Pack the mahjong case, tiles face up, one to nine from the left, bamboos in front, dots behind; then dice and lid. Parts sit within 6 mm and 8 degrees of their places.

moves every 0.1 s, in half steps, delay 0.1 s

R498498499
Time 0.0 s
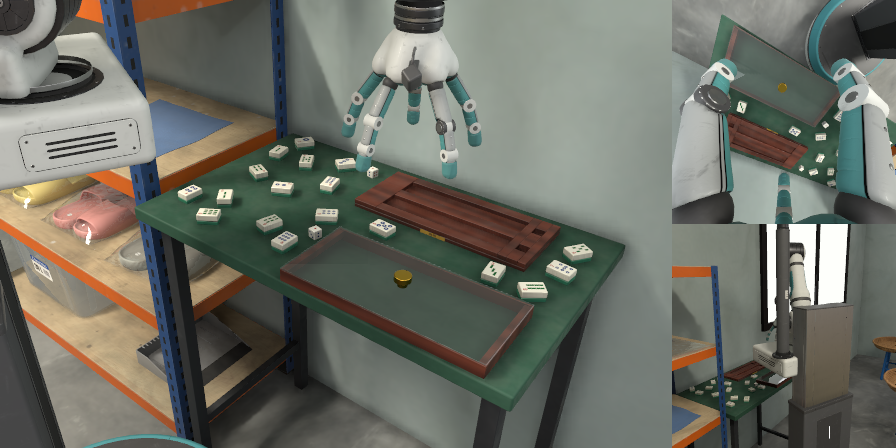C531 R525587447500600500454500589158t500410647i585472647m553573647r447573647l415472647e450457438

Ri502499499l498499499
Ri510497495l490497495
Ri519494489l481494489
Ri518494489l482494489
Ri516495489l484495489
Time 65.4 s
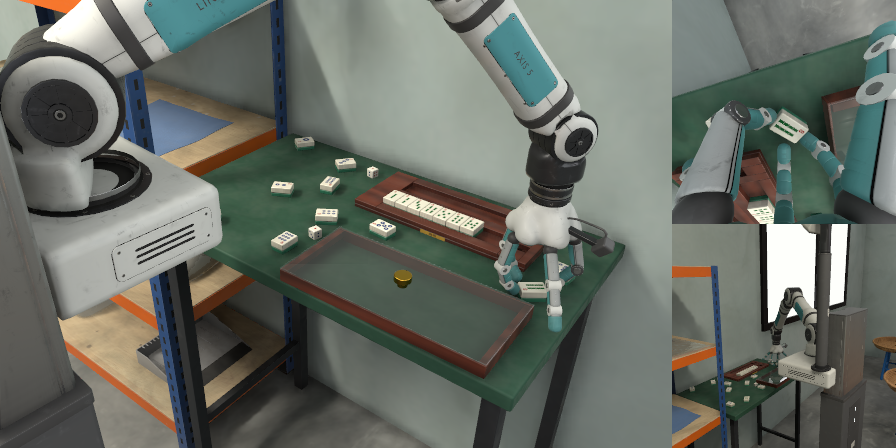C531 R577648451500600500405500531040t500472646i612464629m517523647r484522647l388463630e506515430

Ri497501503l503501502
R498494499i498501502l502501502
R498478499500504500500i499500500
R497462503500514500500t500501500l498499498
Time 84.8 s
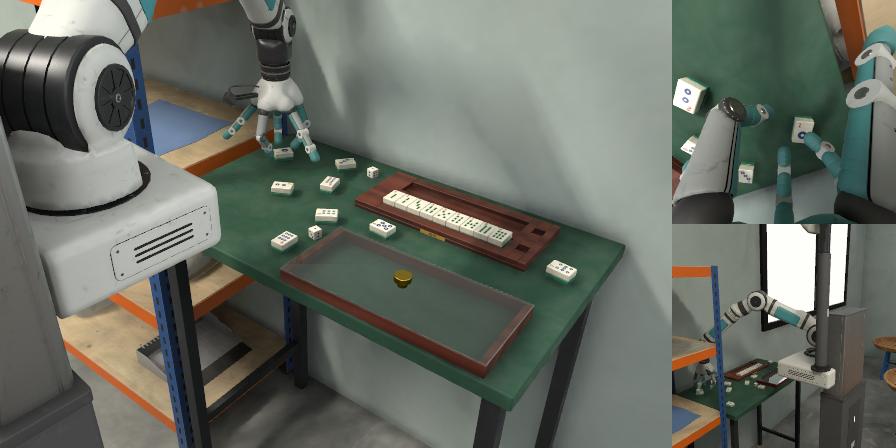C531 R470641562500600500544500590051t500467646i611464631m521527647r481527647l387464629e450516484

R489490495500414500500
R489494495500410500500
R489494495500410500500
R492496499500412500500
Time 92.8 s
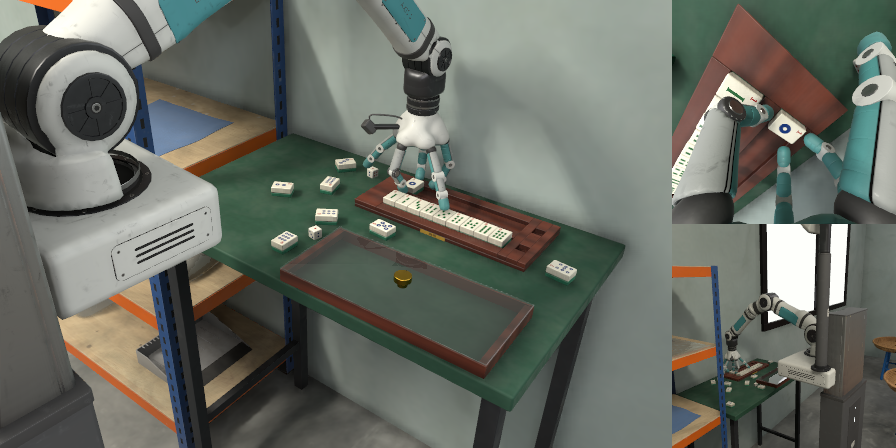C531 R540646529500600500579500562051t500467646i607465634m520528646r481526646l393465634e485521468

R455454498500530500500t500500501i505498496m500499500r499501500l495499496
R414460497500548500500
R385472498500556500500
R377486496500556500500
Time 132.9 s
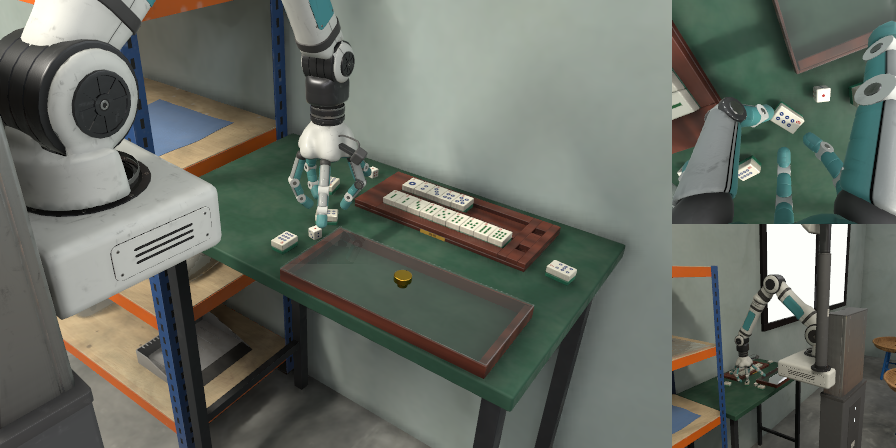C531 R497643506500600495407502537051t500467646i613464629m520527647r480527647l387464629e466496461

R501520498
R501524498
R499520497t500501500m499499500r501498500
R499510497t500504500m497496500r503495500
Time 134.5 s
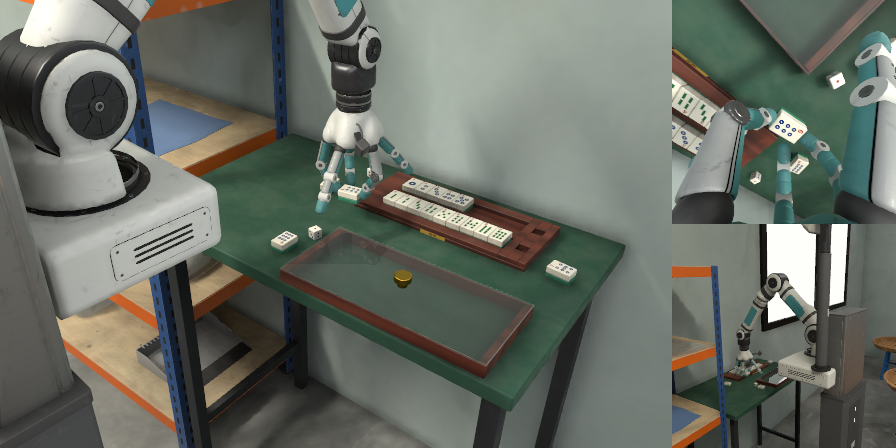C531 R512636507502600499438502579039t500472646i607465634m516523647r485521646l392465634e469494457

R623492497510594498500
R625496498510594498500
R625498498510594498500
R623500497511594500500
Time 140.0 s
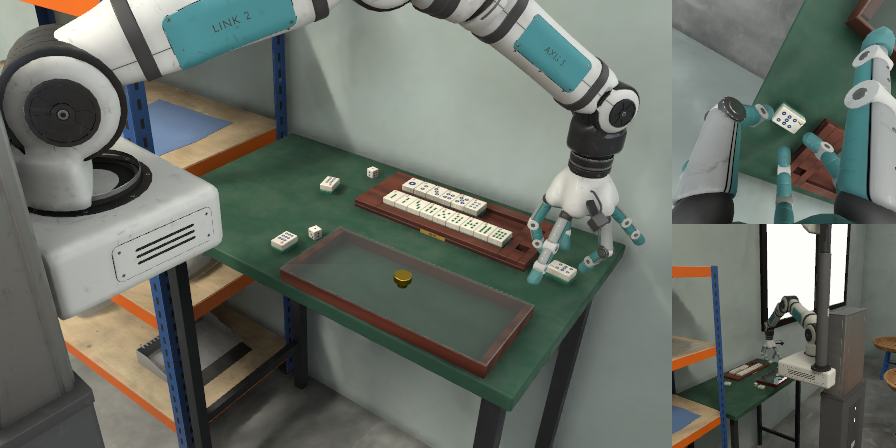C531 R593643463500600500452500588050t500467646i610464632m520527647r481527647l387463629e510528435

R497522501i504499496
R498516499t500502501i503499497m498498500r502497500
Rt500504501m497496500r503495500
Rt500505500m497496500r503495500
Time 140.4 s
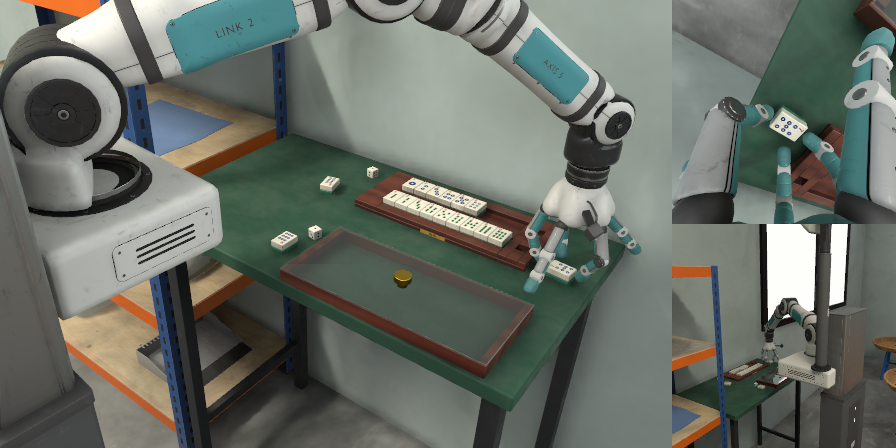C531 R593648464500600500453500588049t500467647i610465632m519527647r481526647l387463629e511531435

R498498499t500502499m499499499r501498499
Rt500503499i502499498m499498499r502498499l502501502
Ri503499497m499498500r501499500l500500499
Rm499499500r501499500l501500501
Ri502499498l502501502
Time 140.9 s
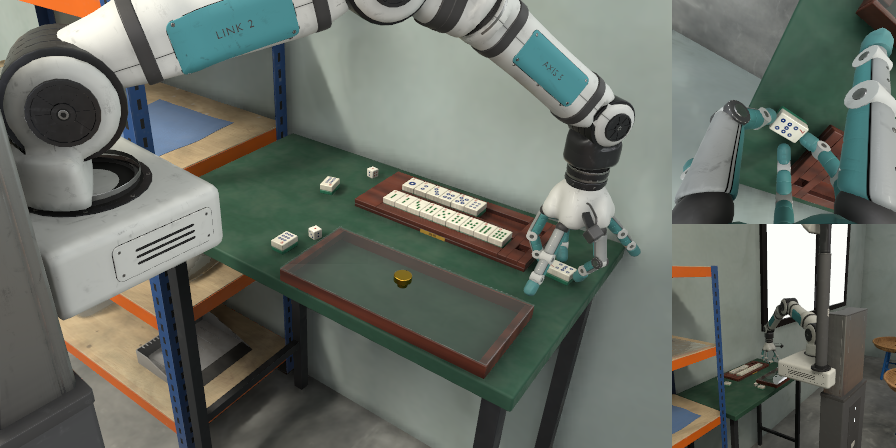C531 R593648464500600500453500588039t500472646i609465633m517523647r484521646l389464630e511532435

R498490499i501499499m499498499r501499499l503501503
R498474499500504500500l504501503
R493456512501520498500i501500499l503501502
R477444538503550497500
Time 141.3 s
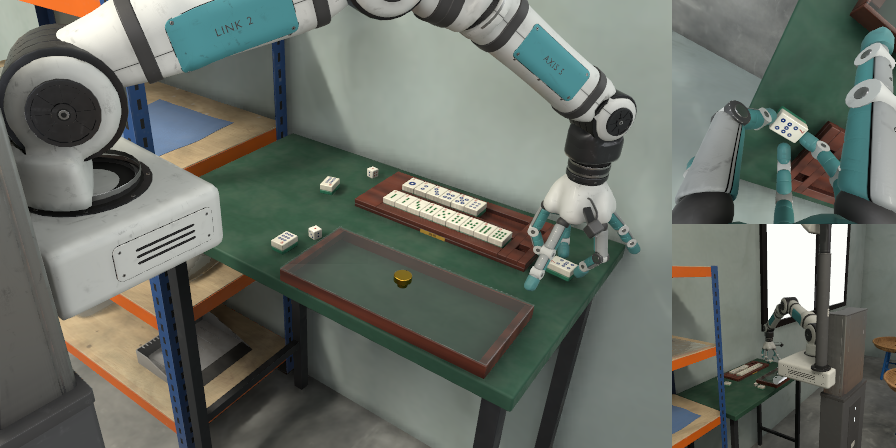C531 R594645464500600500455500590038t500472646i610464632m516523646r485520646l392465633e511530435

R463446565505576498500
R452464584507588499500
R448484593509590500500l500500501
R447494597509590500500i502499498
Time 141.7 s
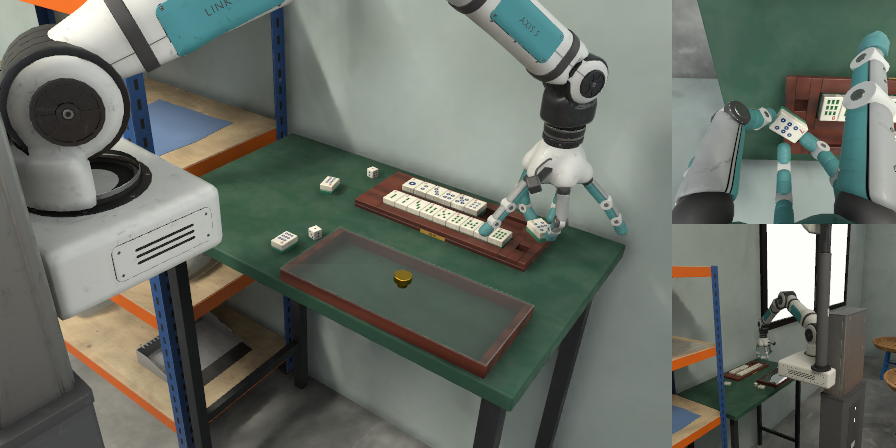C531 R586636479503600504509496600038t500472646i607465634m516523646r485520646l393465633e505521440

R447498595511590500500
R451504588513588501500l499500499
R459510574512582503500
R474514545507560503500
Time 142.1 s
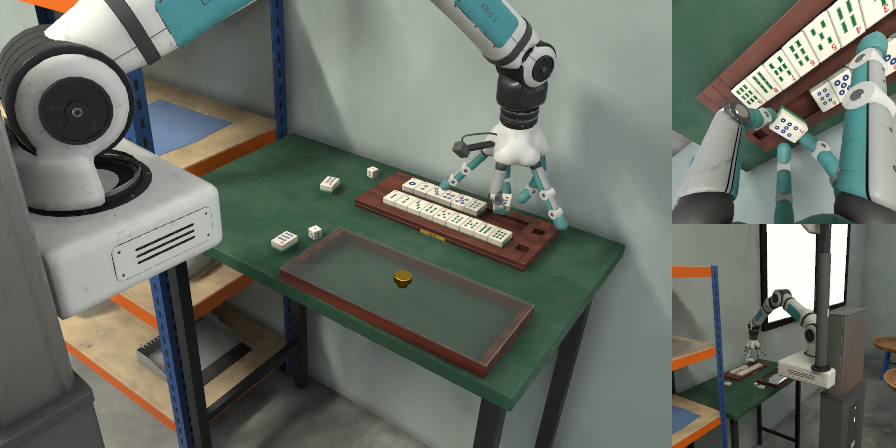C531 R575637498507599508568490573038t500472646i607465635m516523646r485520646l393465634e499517448

R487516519505534502500
R496508505504514502500
R498502499
hold
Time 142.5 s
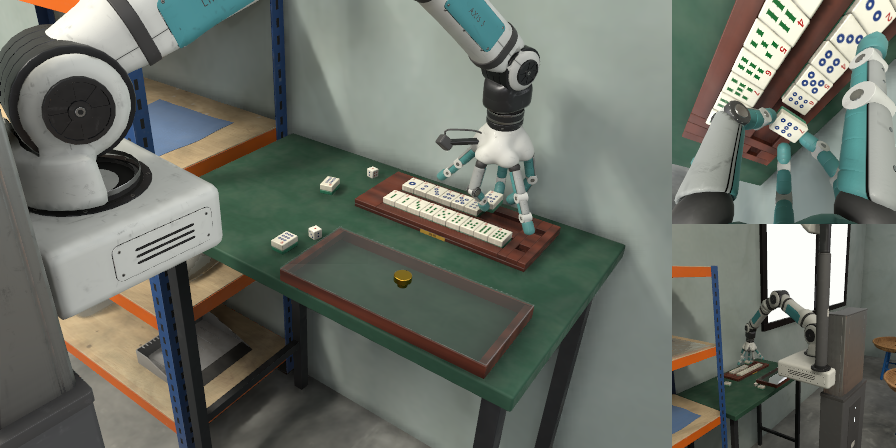C531 R573639503507599509583489555038t500472646i607465635m516523646r485520646l394466635e498519451

hold
R501508498
R501518498502498501500
R499520497
R499516497
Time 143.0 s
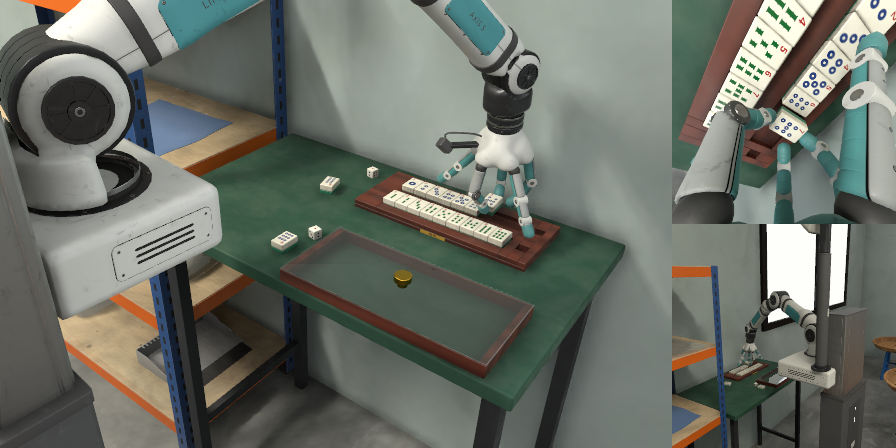C531 R573642503507599510582489556038t500472646i607465635m516523646r485520646l394466635e499520452

R497508497
R495502496
R496502498496500505500
R499504502489500510500i502499498
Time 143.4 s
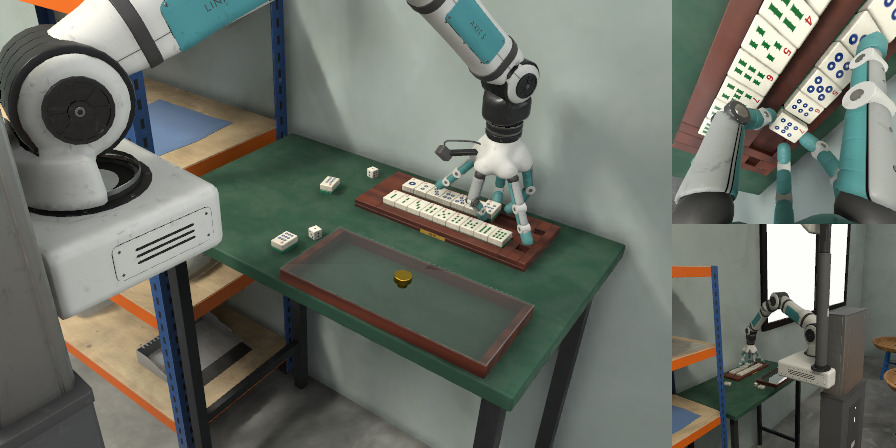C531 R573644503506599510582489556038t500472646i607465635m516523646r485520646l394466635e499521452

R500508504487500510500t500501500i501500499m500499500l499500499
R500506504490500507500t500499500i501500500m501500500l499500500
R499502502494500504500r499501500
Rt500498500m501501500
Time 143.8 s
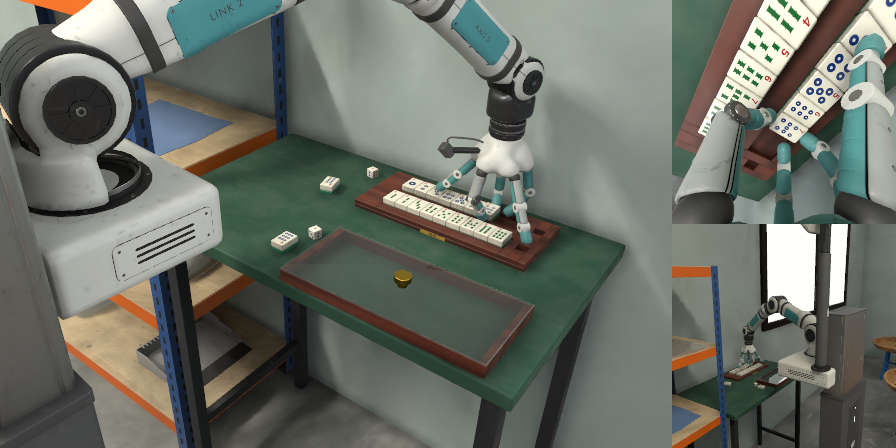C531 R573646503500600503582498557039t500472646i606466635m517524647r485520646l395466636e501528454

Ri500499500r499502500l500499500
Rt500495500i501500500m502503500r498503500l500499500
Rt500494500m503504500r498503500
R498498499t500493501m504504500l500501500
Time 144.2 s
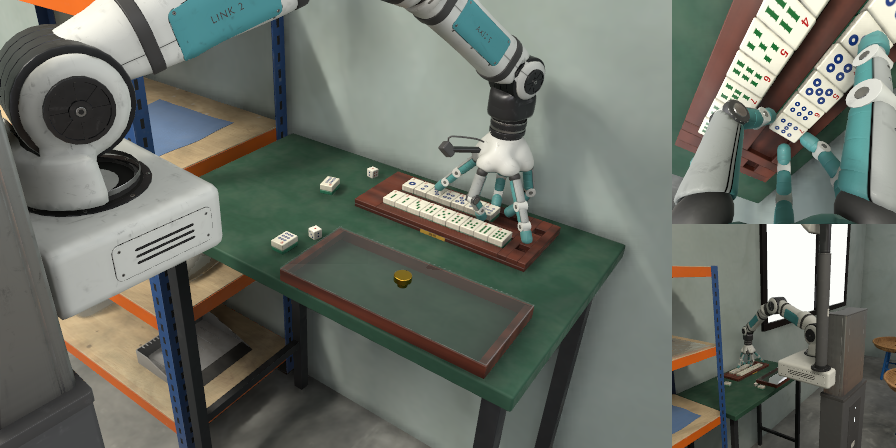C531 R573646503499600501582500557041t500471646i607465634m517524646r484522646l393465635e501529455

Rm503504500
R498490499500498500500m502502500
R498476499500492500500m499499500
R489464504501472498500t500501500i503499497r499502500l495498496
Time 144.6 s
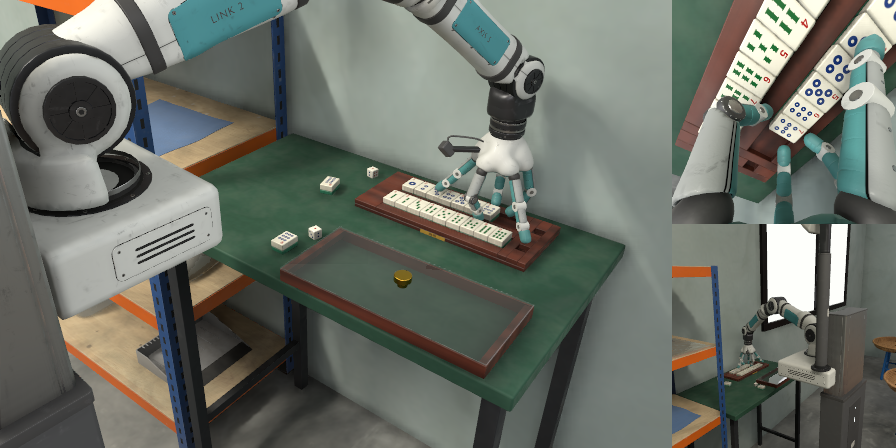C531 R572645504499600501582500557051t500465647i606466636m521529646r483524646l396467637e501528455

R472462509501444498500t500502500i505498495r498502501l495498496
R453468517500422500500i504498497r498502501
R439476524500414500500l496498496
R431484527500412500500i504499497r499501500l496498496
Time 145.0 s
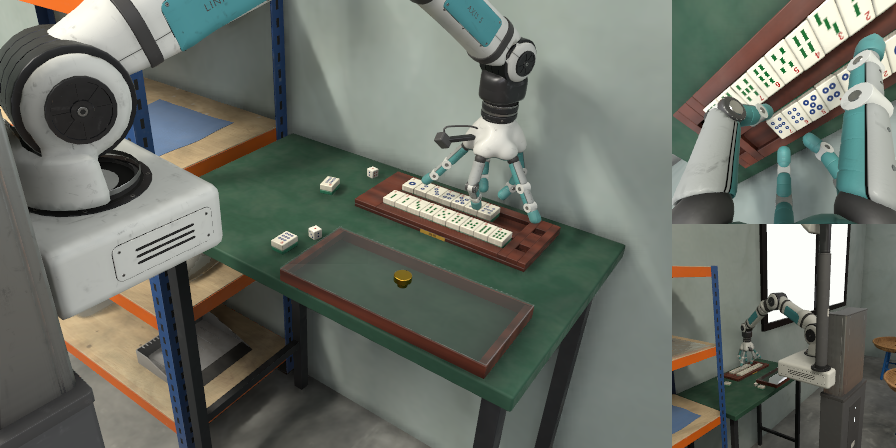C531 R567638506500600501556499583050t500466647i606465635m519527646r481526646l392465634e497521455

R425488531501410498500i505499496
R421492531501410498500
R418494532500412500500l496499496
R418496532498412499500
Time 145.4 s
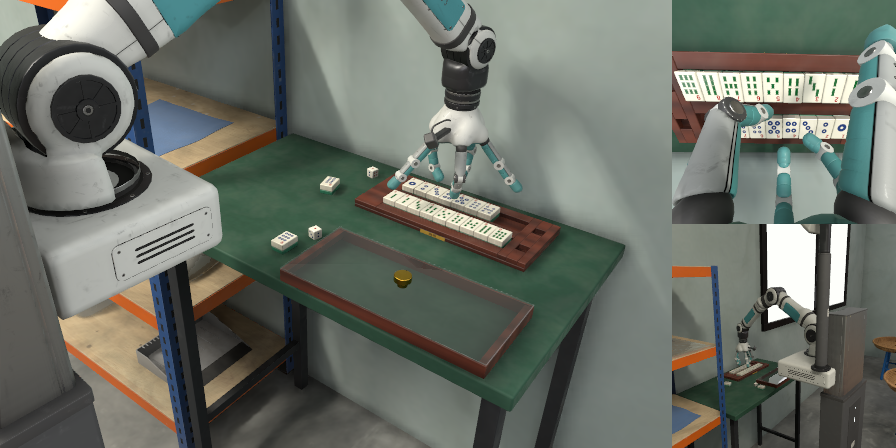C531 R552636512500600501493499600051t500466647i611464631m519527646r480527646l391464633e489513458

R417498534500410500500
R416498533500410500500l498499498
R416498533500412500500
R416498533500412500500
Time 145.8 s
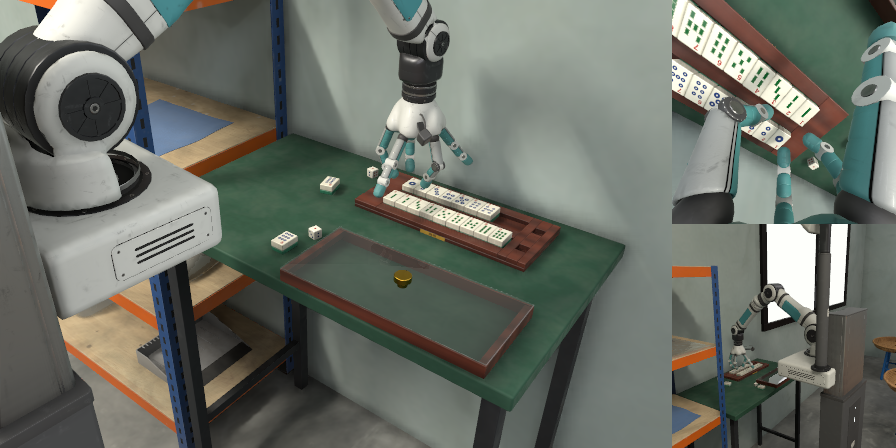C531 R534636520500600501433499575051t500466647i613464630m519527646r480527646l391465633e481507462

R417498534500412500500l496499496
R418500532500412500500
R421502531500412500500
R424506530500412500500
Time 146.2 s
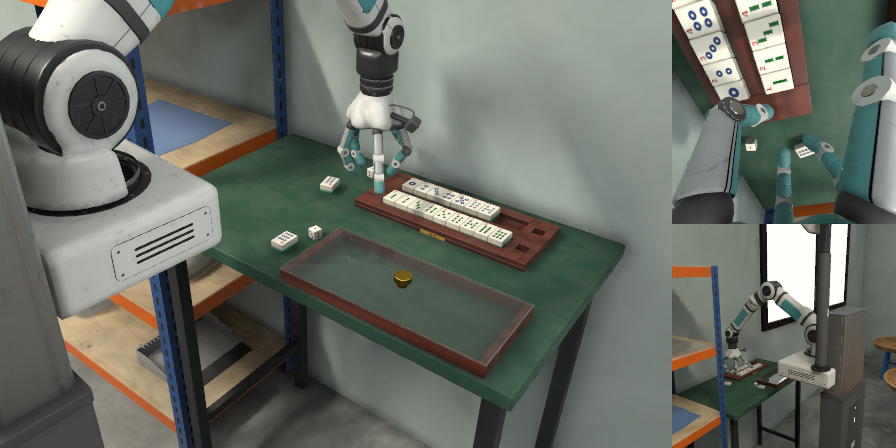C531 R516636527500600500402500519051t500466647i613464630m519527646r480527646l391464632e472504466

R427508527500410500500
R435514524500412500500
R447518521502416501500
R464522513499432502500
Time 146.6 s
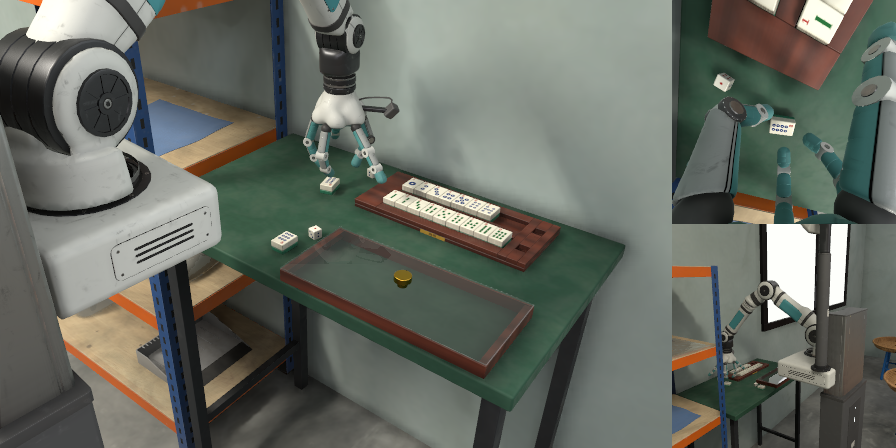C531 R501638534501600500411501454051t500466647i613464630m519527646r480527646l391465632e465504470

R481518505500454500500
R493512501502476501500
hold
R501498498500498500500
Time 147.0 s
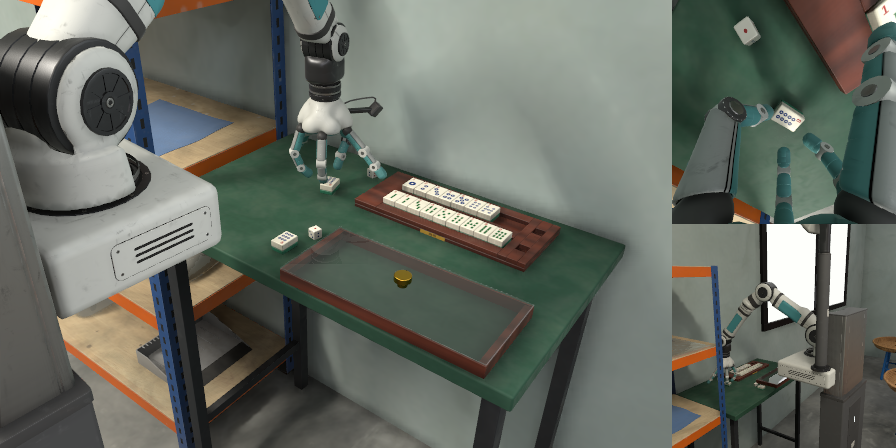C531 R495642536500600500434500425051t500466647i613464630m519527646r480527646l391465632e463506472

R499496497500500500500
R499498497
hold
hold
R502498496
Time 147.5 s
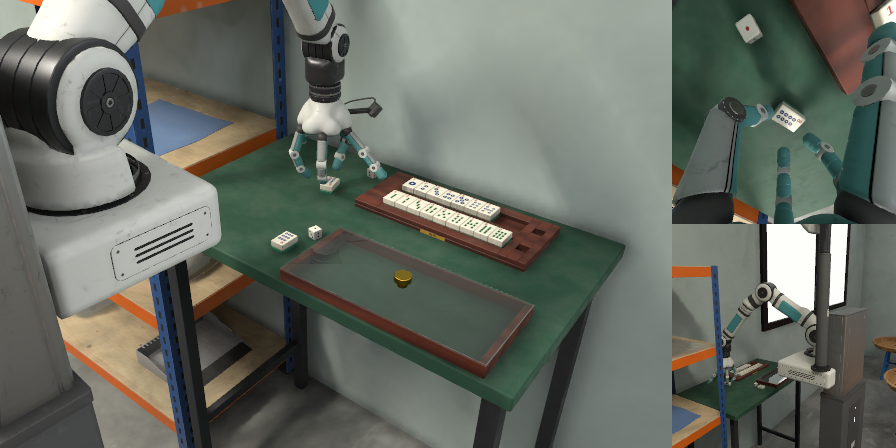C531 R495643536500600500434500425051t500466647i613464630m519527646r480527646l391465632e463506473

hold
hold
R501500498
R501510498
R501520498
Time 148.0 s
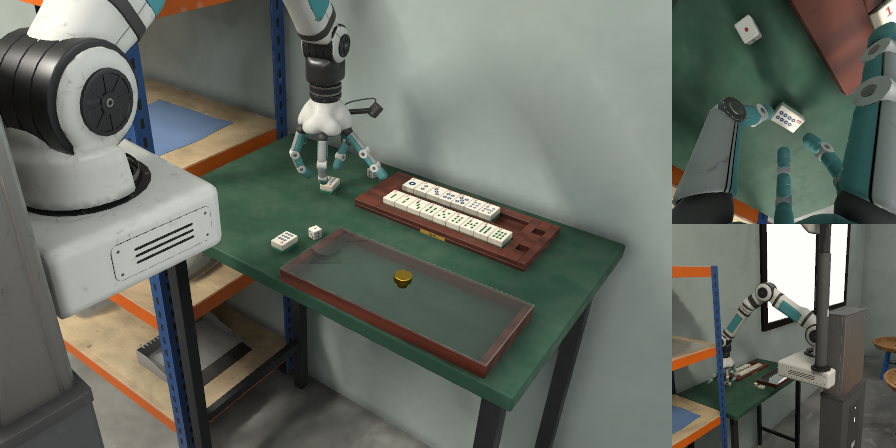C531 R496643536500600500434500425051t500466647i613464630m519527646r480527646l391465632e464506473

R501524498
R501520498t500502500m500499500r501499500
R500510496t500505500m498497500r503497500
Rt500505500
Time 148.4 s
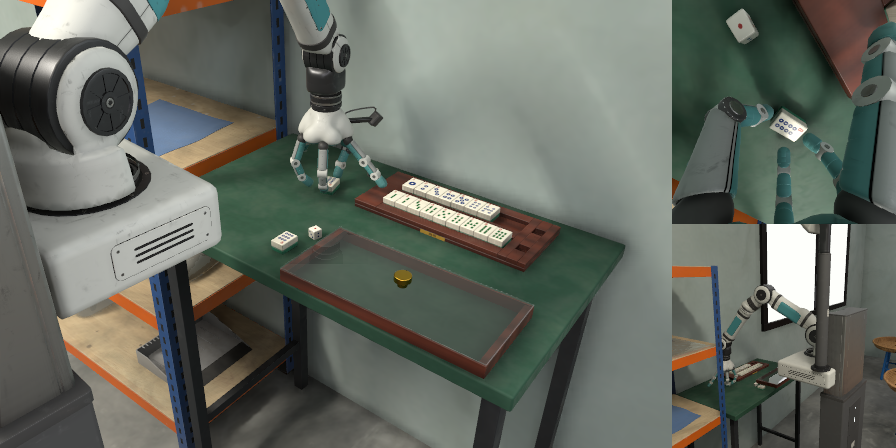C531 R496648536500600500434500425050t500466647i613464630m519527646r480527646l391465632e465509474

R499498497t500505500m498497500r503496500
Rm498497500
Rt500502499i499500501m499499500r501499500l497499498
R501496498t500502499i498500502l498499498
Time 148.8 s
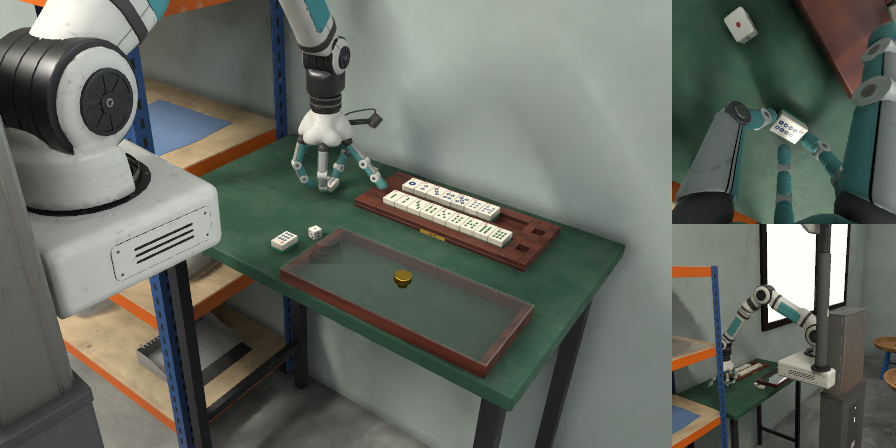C531 R496648536500600500434500425041t500472647i613464630m517524646r484523646l391465632e465509475

R502482496500504500500m499499499r500499499l500500499
R504466495500514500500r500499500l502501501
R518452488503540499500i499501501m499498500l503501503
R537448481503568499500
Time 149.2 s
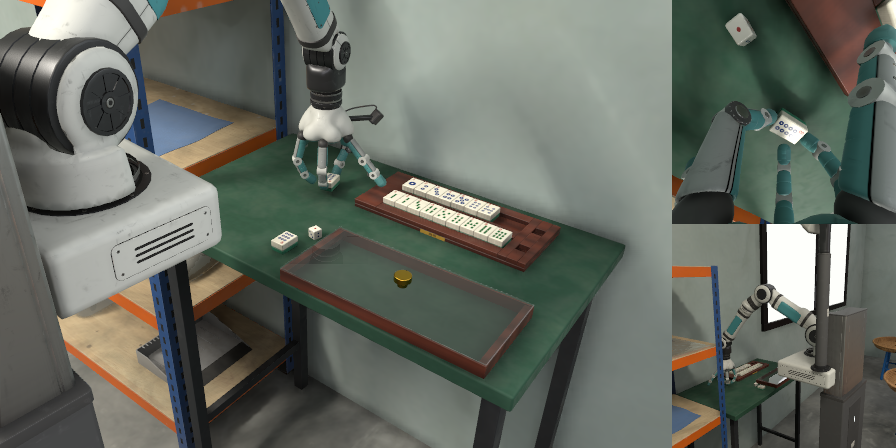C531 R496645536500600500431500428040t500473646i611464631m517524646r484522646l391464632e464507473

R556456472503582499500i499500501
R569468467503588499500i499500501l500500499
R578478462504590500500
R580482461504590500500m499498499
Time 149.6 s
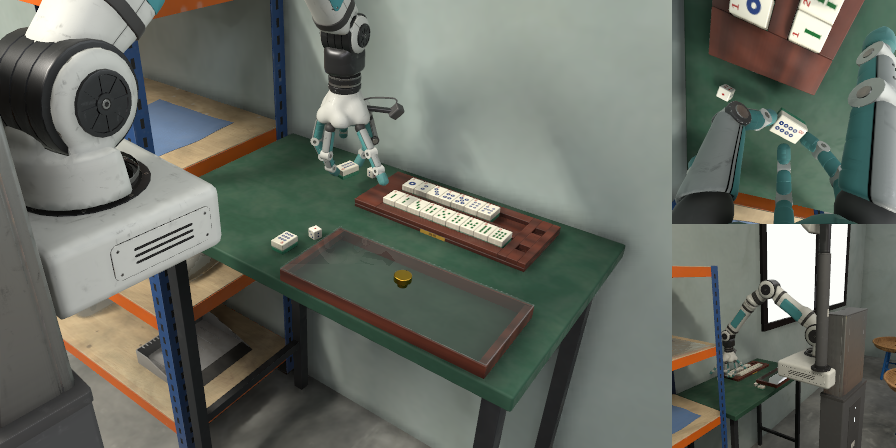C531 R507636531501600502403502476040t500473646i610464632m517524647r484522646l392465634e467502467

R584488458504590502500
R587492457504590502500
R588496458504588500500
R590496459504588500500i500500499m500498499
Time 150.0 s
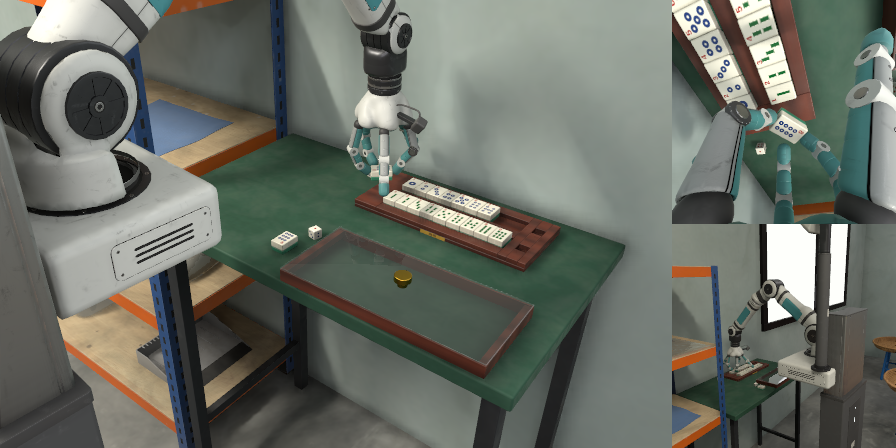C531 R525634522502600504409500542039t500473646i609465633m517524647r484522646l395466636e475502462

R591498457506590501500
R589498456505590502500
R589498456507588503500
R588498458507588503500
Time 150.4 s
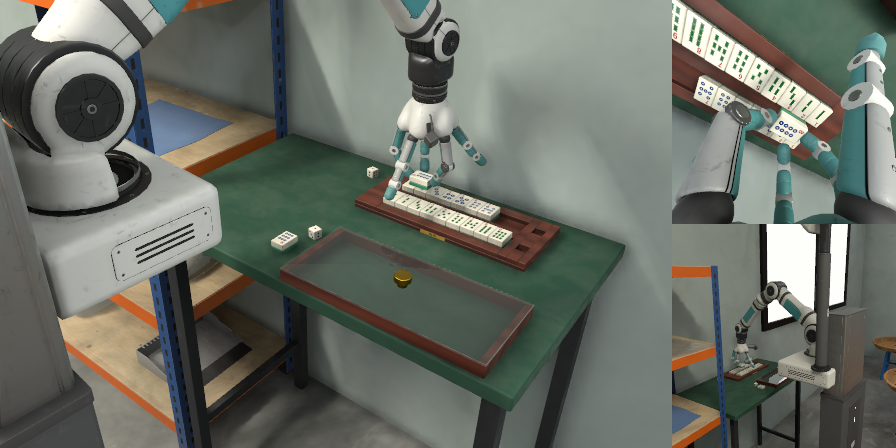C531 R544633514504600505454497589040t500473646i606466636m517524646r484522646l395466636e484506457

R586500459507590503500
R583502460507590503500
R580504461507590503500
R574508465507588503500
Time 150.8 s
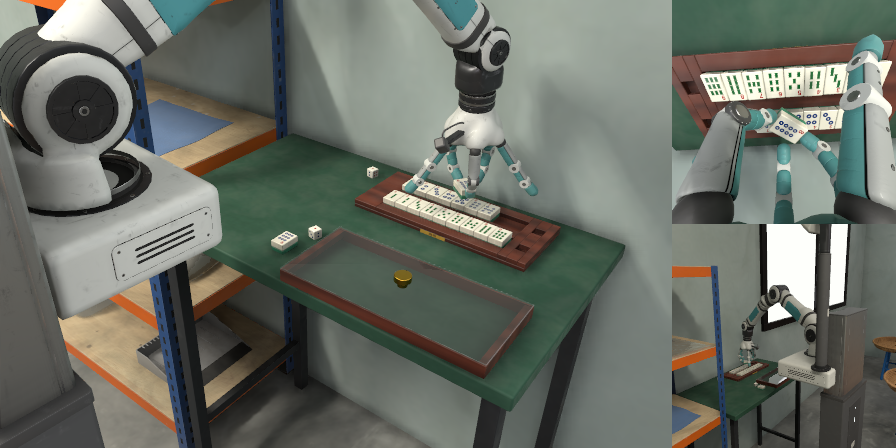C531 R563634506505600508518492598040t500473646i605466636m517524646r484522646l395466636e492512452

R562514468507586503500
R551516474507578503500
R531516485507558503500
R512516492505534502500
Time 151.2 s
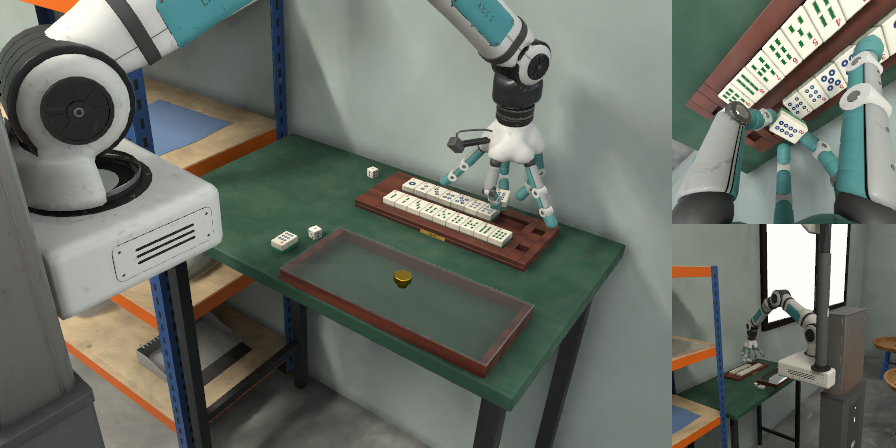C531 R577637499507599509572489568040t500473646i605466636m517524646r484522646l395466636e499519449

R501510498502516501500
hold
hold
hold
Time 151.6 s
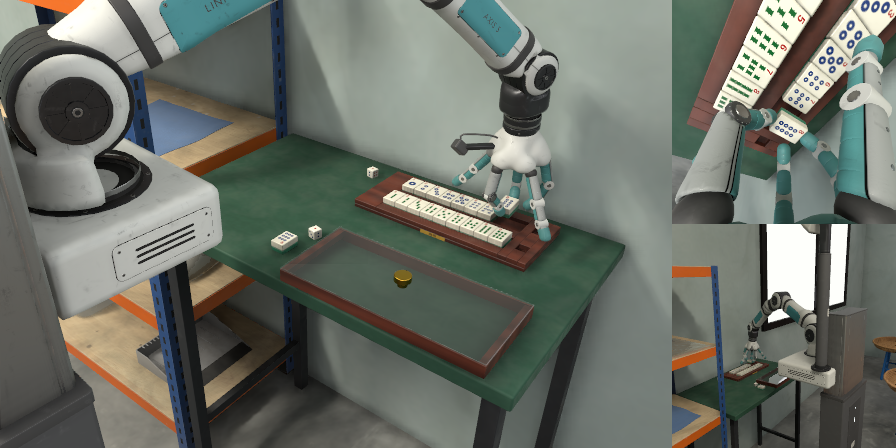C531 R579640498507599509583489555040t500473646i605466636m517524646r484522646l395466636e500521449

hold
hold
R497496501
hold
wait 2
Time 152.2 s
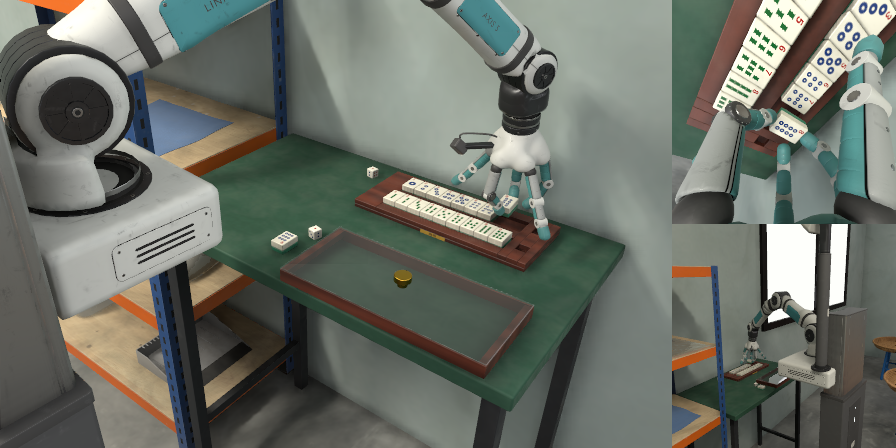C531 R578639499507599509583489555040t500473646i605466636m517524646r484522646l395466636e500521449

R496508498
R496518500500502500500
R496522500
R498518499
R495510496
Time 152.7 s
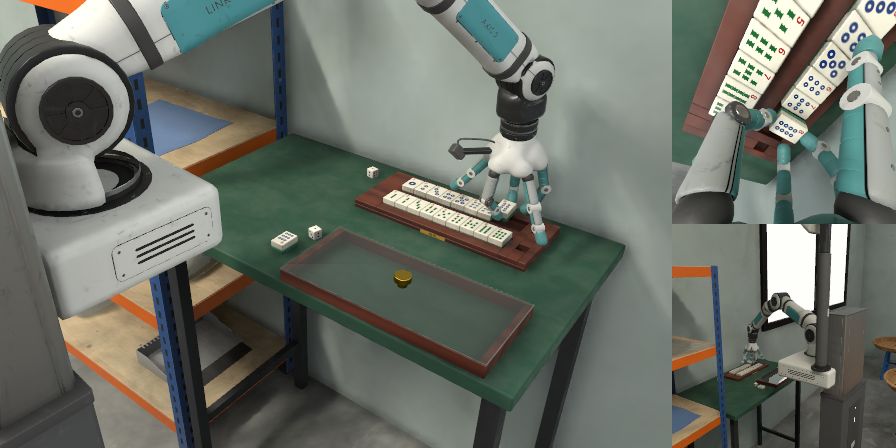C531 R578643499507599509583489554040t500473646i605466636m517524646r484522646l395466636e501523450

R496502494
R497500497497500503500
R499504502492500508500t500501500i504499497l496499497
R499506506490500509500i501500499m500499500l499500499
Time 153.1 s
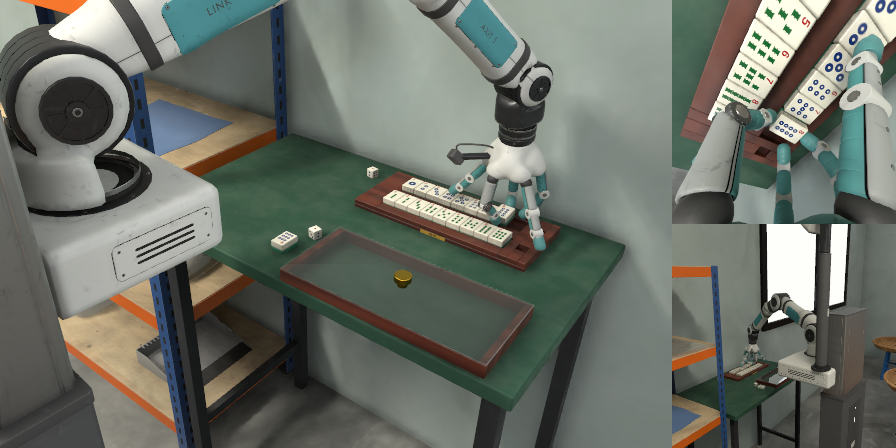C531 R578644498507599508583490554040t500473646i605466636m517524646r484522646l395466636e501524450

R500504504490500507500t500499500i499500500m501500500l501500500
R499500502i499500501m501501500r499501500l501500501
Rt500499500i497501502l503501502
Rt500498500m501501500r499502500
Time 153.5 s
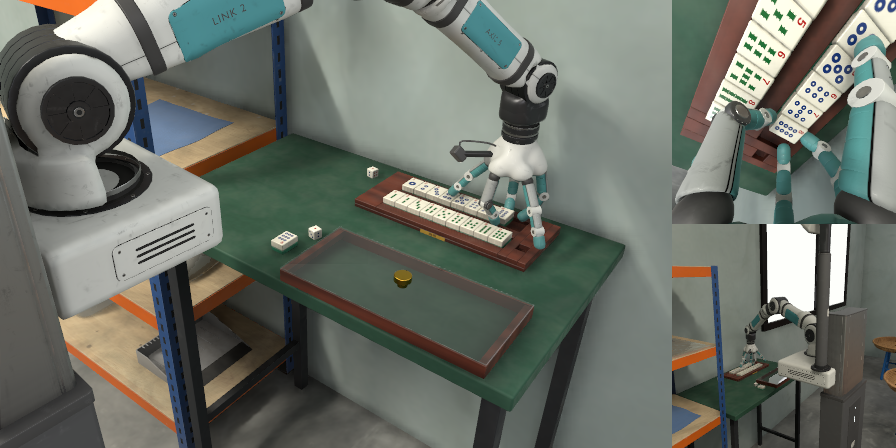C531 R578645499502600502584497555041t500472646i605466636m518524647r484522646l395466636e502529452

R498498499t500496500i498501502m502503500r498503500l502501501
Rt500494500r498503500l500500501
Rt500495500
Rt500496500i502499499m500501500
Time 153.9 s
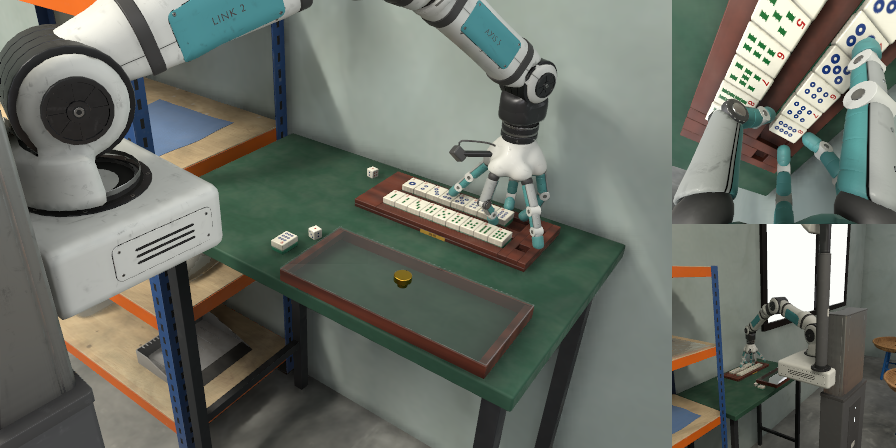C531 R577645500502600502584497555047t500469646i604467637m520527647r482525646l397467637e502529452

R499488497500498500500r499501500
R497472497500494500500t500499500
R482462496498472499500t500501500i504499496r499501500l495498496
R458460492496440498500i505498495l492497494
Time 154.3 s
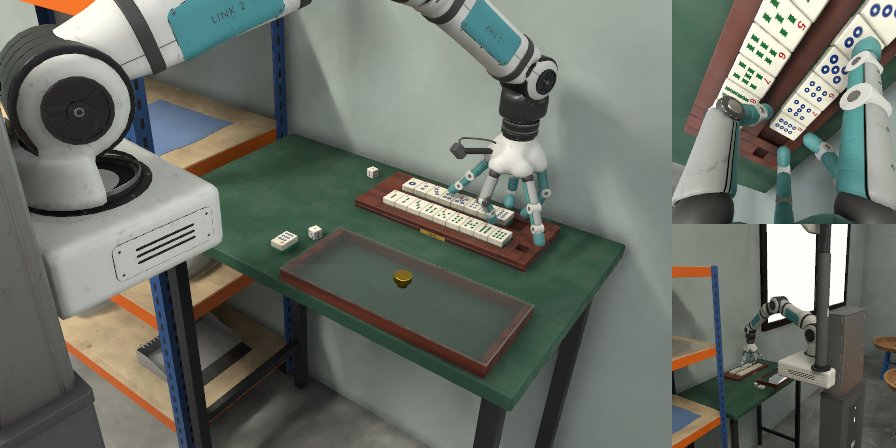C531 R577643499502600502582497556051t500465646i604466637m520528647r481526646l397467638e502527452

R431466489496418498500i507498494l492497493
R410474487496410498500i508497493r500501500
R396482483496410498500i506498495l497499497
R390488482496408500500l496499496
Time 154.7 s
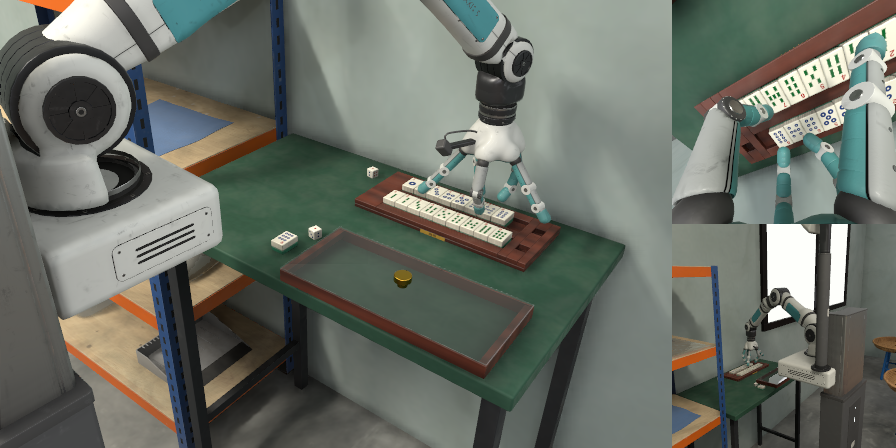C531 R564636497502600501542498591051t500466646i608465634m520528647r480527646l391464632e494513451

R384492482496408500500i503499497
R382496481496408500500
R380496480496408500500
R378498479496408500500
